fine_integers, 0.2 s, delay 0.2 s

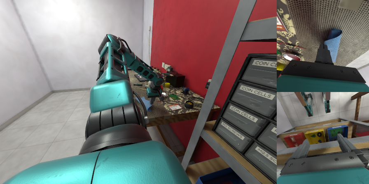R 346 27 872, 0 0 -100, 0 100 0, 94. L 281 646 798, 1 33 -94, -100 2 0, 2. Camera 60 90 1163, 19 88 -43, 98 -21 0
34576,2677,87241,-5,-31413,0,9400,28073,64630,79782,-20123,20565,3449,179

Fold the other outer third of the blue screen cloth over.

34568,2682,87241,-7,-31416,-3,9400,26454,62733,78823,-19868,22493,1774,0
